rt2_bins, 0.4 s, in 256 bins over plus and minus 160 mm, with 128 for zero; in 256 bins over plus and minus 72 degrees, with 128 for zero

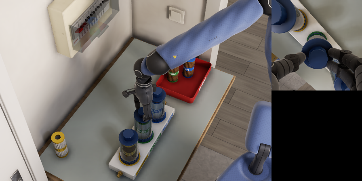R 569 75 1083, 1 0 -100, 95 -32 1, 47, tips 0 -35 176, 15 34 178, -15 34 178. Camera -287 648 2472, 54 -34 -77, -55 -84 -1

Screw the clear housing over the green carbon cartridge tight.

0 128 128 128 128 128 128 198 128 135 128 128 125 128 128 121 128
